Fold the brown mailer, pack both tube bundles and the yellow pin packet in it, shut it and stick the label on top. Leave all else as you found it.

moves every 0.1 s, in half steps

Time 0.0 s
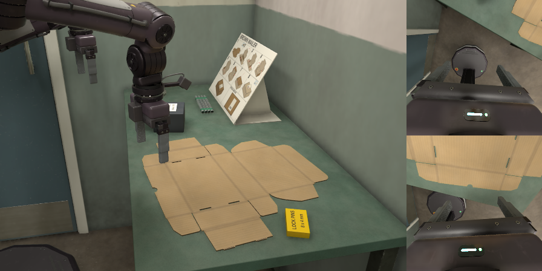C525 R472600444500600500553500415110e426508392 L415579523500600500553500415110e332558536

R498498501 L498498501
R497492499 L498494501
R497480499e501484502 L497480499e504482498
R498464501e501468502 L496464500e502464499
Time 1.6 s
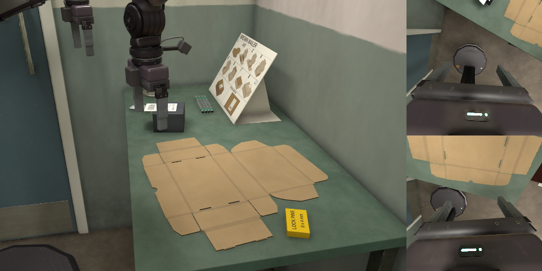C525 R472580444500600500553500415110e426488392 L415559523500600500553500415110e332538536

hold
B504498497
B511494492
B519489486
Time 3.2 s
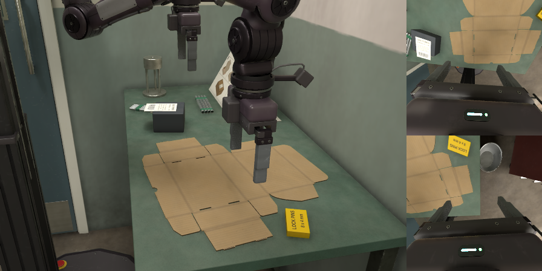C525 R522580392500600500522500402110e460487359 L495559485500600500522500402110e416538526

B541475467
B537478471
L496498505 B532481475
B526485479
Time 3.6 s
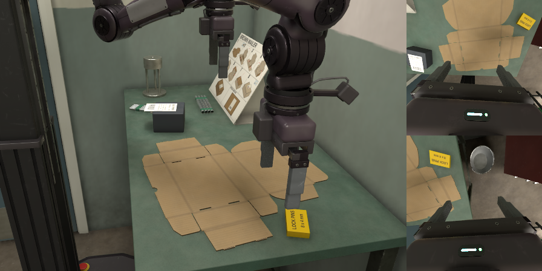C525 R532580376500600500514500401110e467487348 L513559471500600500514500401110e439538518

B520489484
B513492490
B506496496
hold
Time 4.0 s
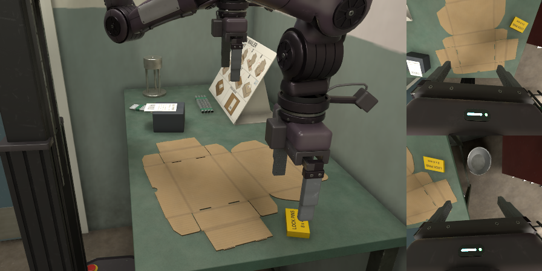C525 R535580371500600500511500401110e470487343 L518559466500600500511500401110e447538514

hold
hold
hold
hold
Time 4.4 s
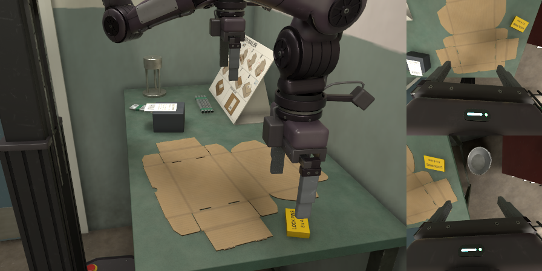C525 R534580371500600500511500401110e470488343 L517559467500600500511500401110e447538514

hold
hold
hold
hold
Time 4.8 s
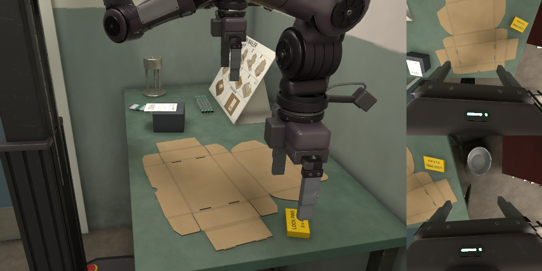C525 R534580371500600500511500401110e470488343 L517559466500600500511500401110e448538514

R469522527500496500460 L468528521500496500460
R441550551500490500460 L439558539500492500460
R428560562500488500460 L424570549500492500460
R430556561499488498500 L424568549499492498500
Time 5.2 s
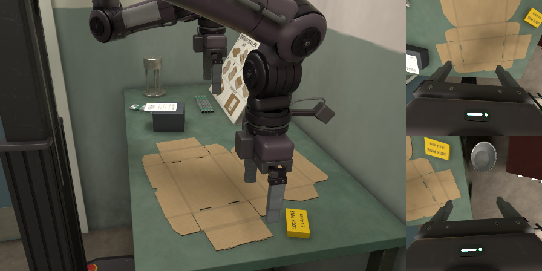C525 R525589379499600500517500401104e468490343 L507569473500600500516500401106e435540523

R432558560499488498460 L426570545500492500460
R434558559502488499460 L430568543500492500460
R434558559500488500460 L430568543500492500460
R433560557500488500460 L428570544500492500460
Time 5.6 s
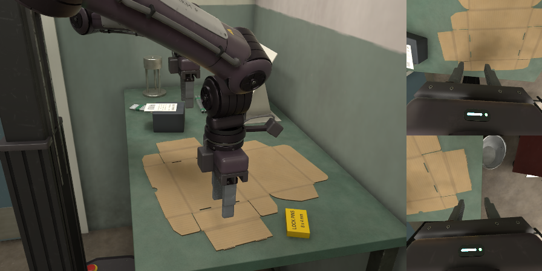C525 R508604394500600500527500404040e465496345 L490587484500600500522500403041e418537536

R435562556500488500460 L429568546500492500460
R443568550500488500468 L427568547500490500466
R460582536 L426568545500490500500
R478588518 L428570544500492500500
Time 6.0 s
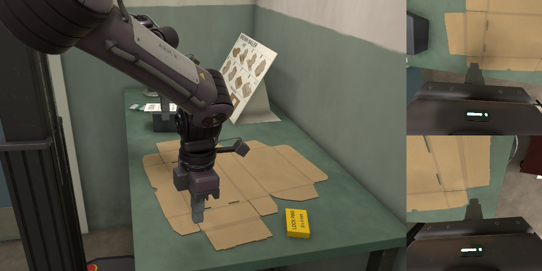C525 R498621403500600500533500406000e463506350 L474602494500600500529500404000e404529545

R490556507 L434574543500492500500
L439578539500492500500
L457588527
R498498501 L476592515
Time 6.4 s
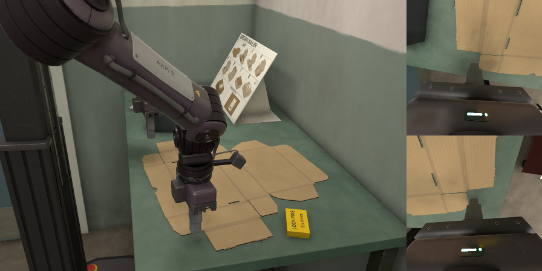C525 R497625404500600500533500406000e462510353 L463621501500600500533500406000e396525546

L489558506
Le506504503
hold
hold
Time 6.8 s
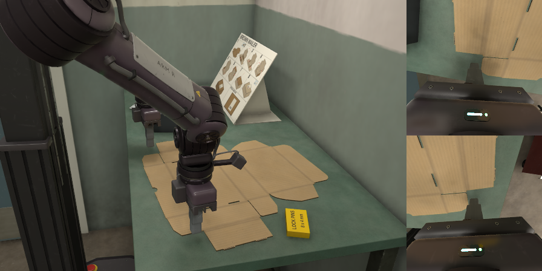C525 R498625404500600500533500406000e462510353 L463626501500600500533500406000e398526545

hold
L498500501
hold
R496498502
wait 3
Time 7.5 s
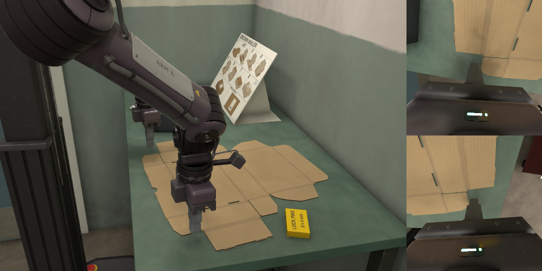C525 R497625404500600500533500406000e462510353 L463626501500600500533500406000e398526545

R501516502 L500516500
R501532502 L502530499
R498528505501498497500 L503528496
R497514508 L503516492
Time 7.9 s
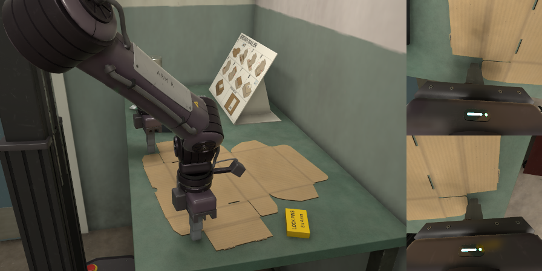C525 R498630404500600500534500406000e462513355 L463630500500600500533500406000e399528543

R493506513500500500500 L502506487
R493500517 L504504482
R492498520 L503500485
R497492511 L502494487
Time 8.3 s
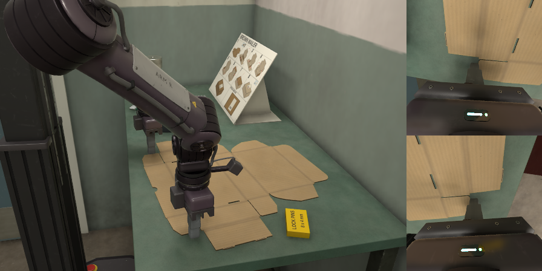C525 R497631406500600499534499406000e462514356 L464631499500600501533501406000e401529543

R496478509 L503480489
R494462514e505482488 L502464487
R489456522 L504454482
R488460524 L505458479
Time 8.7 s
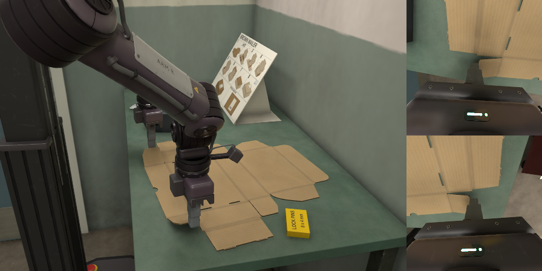C525 R497623407501600499533499406000e462511354 L465623497499600501533501406000e400528544

R496484502 L497484504
R507514474 L488514529
R509538470 L486538530
R502546490 L495546512
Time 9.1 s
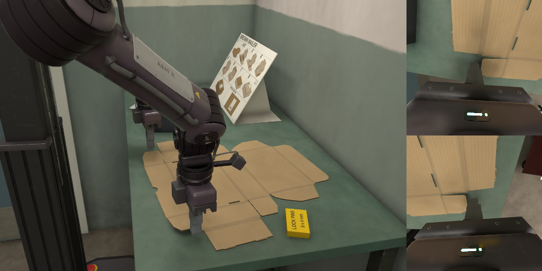C525 R498628404500600500534500406000e462510353 L463628500500600500533500406000e398527544

R495528512 L503530492
R491502522 L506504481
R490478521 L506478481
R490460521 L504460482
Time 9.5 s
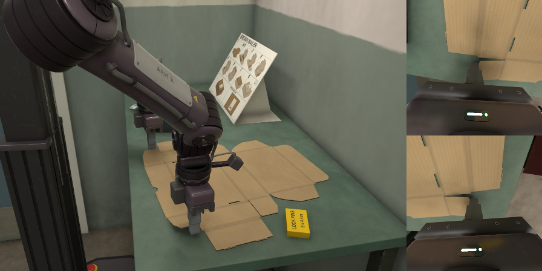C525 R497628406500600500533500406000e462512355 L464628498500600500533501406000e400528543

R485452532 L508452469
R480454544 L512454458
R476464558511498503500 L519462445491500496500
R473476566520498508500 L521476437480498492500
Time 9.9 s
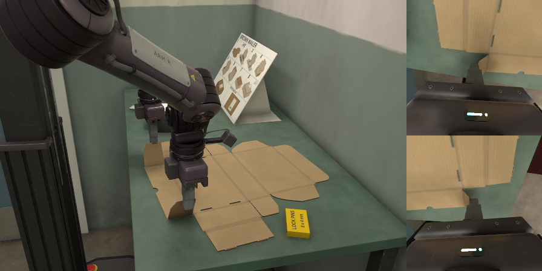C525 R493618417499600504534504406000e462511354 L468618488501600496533496406000e402529543

R479486558522500507500 L519488441478498491500
R478496554522500507500 L517496446479500490500
R480506549520500508500 L515508454480500492500
R484516542517500507500 L511518460481500494500
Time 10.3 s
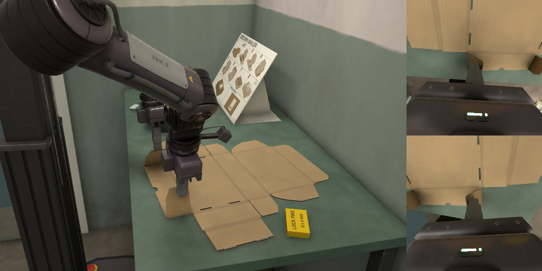C525 R489619427493598519533520408000e461513356 L472619477507598481533480408000e398529534

R487524536517500507500 L510526468483500493500e500504470
R488530533516500505500e503514514 L510530472483500493500
R491536525511500503500 L507534478488500495500
R491534518505500502500 L505534484
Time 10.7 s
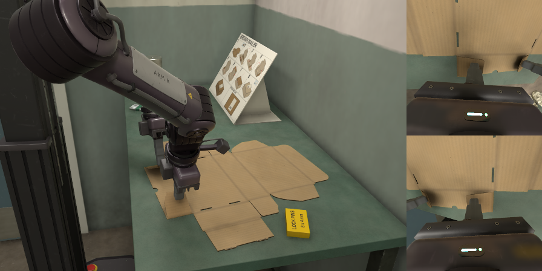C525 R487626434490595529532531410000e461517359 L474626471511595471532470410000e399530528

R494520510 L503522492
R496502502 L500502500
R498478496497500499500 L497478506
R500458491495500498500 L493458513504500503500
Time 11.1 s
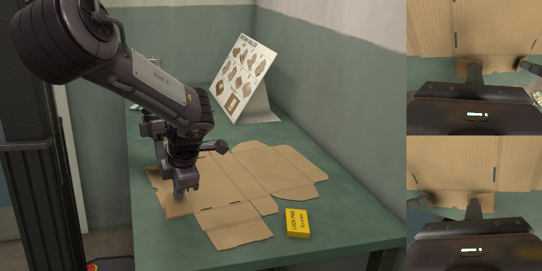C525 R487624434490595528532530410000e461518360 L474624471511595472532470410000e400531527

R504444482488500495500 L489446522512500505500
R509440470483500493500 L487440532519500506500
R515448456478500493500 L481448546522500507500
R525462449478500493500 L483462558520500508500
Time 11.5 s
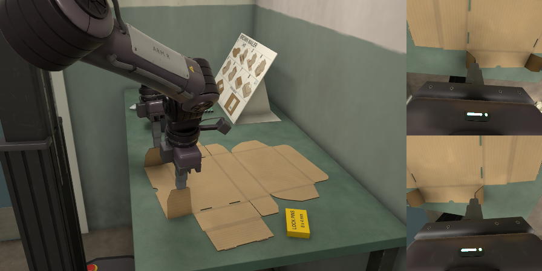C525 R490613425495599515534516407000e461512354 L471613479506599485533484407000e398529535

R551490464486500494500 L514490565514500506500
R577514483491500496500 L548514565509500504500
R588524492492500497500 L563526564506500503500
R589524494493500499500 L564526563505500502500
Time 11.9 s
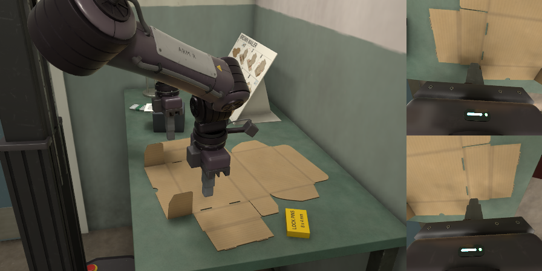C525 R507616421498600508534508406000e467514358 L481616493503600492534492406000e401531533

R588524495495500498500 L563524564507500501500
R586522496494500497500 L560524563507500501500
R586522496494500497500 L560524563505500502500
R588522495494500497500e555510550 L562524563505500502500
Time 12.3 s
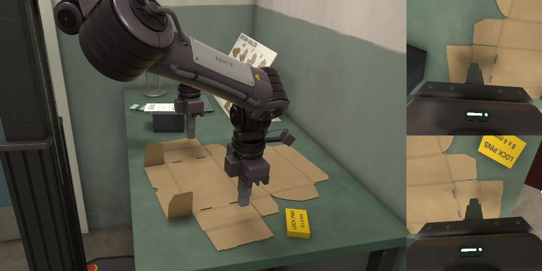C525 R526621420499600504534504406000e476519368 L495621506501600497534496406000e410535529

R588524495494500497500 L563524564505500502500
R582522493494500497500 L558522560505500502500
R548512497 L535512536
L509502513502500499500
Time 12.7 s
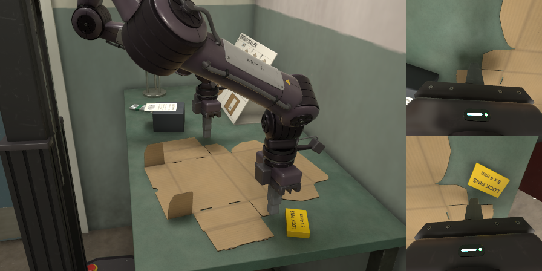C525 R541625419500600500534500406000e486520378 L506625516500600499534500406000e421538528

hold
L495498498
hold
hold
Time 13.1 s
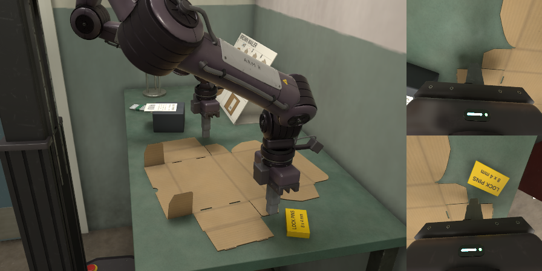C525 R540625418500600500534500406000e486520378 L505625516500600500534500406000e421538528

R504500503
hold
hold
hold
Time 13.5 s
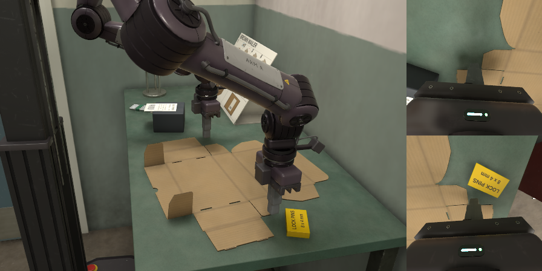C525 R541625419500600500534500406000e486520378 L505625516500600500534500406000e421538528

hold
hold
R500518500 L500516500
R501534502498500501500 L503532496
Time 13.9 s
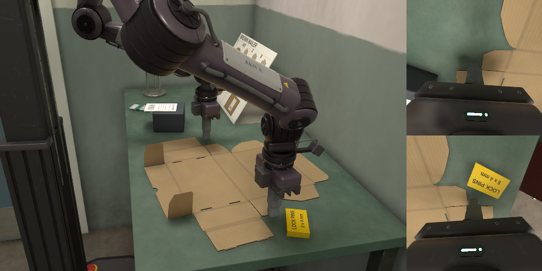C525 R541628419500600500534500406000e487520379 L505628516500600500534500406000e422538528

R498528505 L503530494
R497514508 L503516492
R493506513 L501506488500500500500
R490502519 L504502482
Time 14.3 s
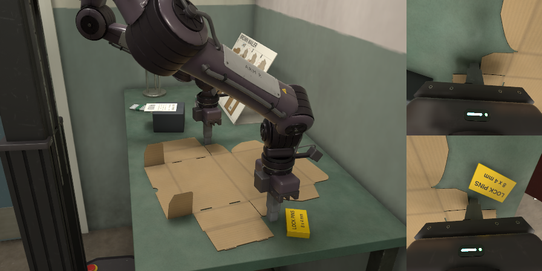C525 R541631420500600499534499406000e487521383 L506631514500600500534500406000e425539528

R490498516 L502500483
R496494509 L501494493
R496478509 L502478490
R494462514 L502462487
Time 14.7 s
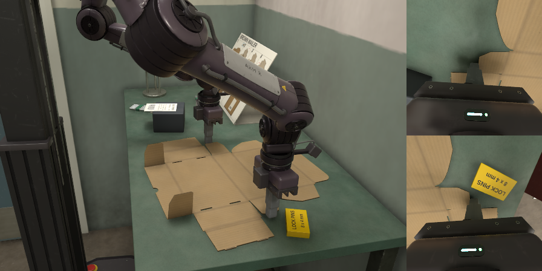C525 R540629421500600499534499406000e487521382 L507629513500600501534501406000e425539528

R489454522 L503456480
R489458522 L503460480
R497484499 L496484505
R509514473503500501500 L486512530
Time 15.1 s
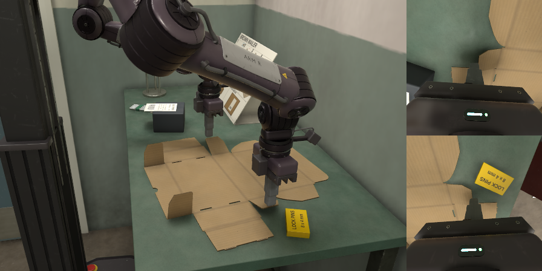C525 R540623422500600499534499406000e486520379 L507623513500600500534500406000e423539528

R509536470 L489538531
R503546489 L495548512
R494530510 L503528492
R491502522 L505502479
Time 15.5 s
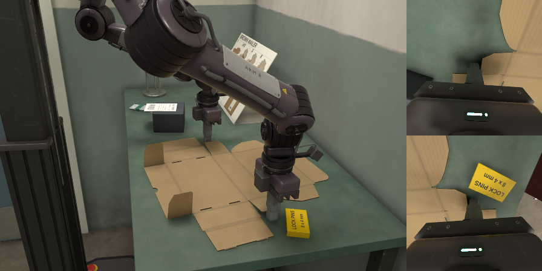C525 R540630420500600500534500406000e487522382 L507630514500600500534500406000e424539528

R489476522 L505478479
R490460519 L504462482
R487452532e504492491 L509452470
R482454543503500501500 L514452457
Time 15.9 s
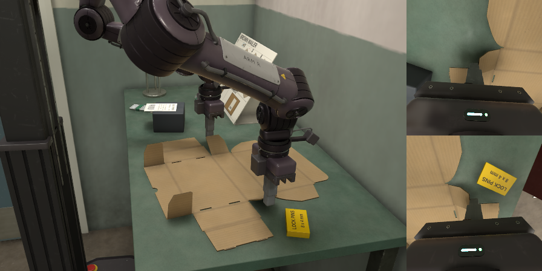C525 R539622425500600499534499406000e486521380 L508622509500600501534501406000e424539528

R478464557511500503500 L519462445489500497500
R475476565519500506500 L521476437481500494500
R477486559520500508500 L519488441480500492500
R478496554520500508500 L517496446479500490500
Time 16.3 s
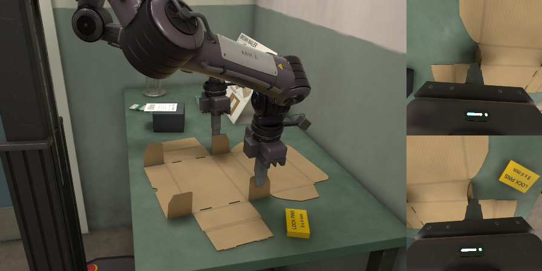C525 R535617436496599510533510406000e486522381 L512617498503599490534490406000e424539520

R480508549522500507500 L515508454480500492500
R484516542519500506500 L512516462481500494500
R487524536517500507500 L510526468483500493500e516498474
R487530532516500505500 L509532470483500493500e518500482
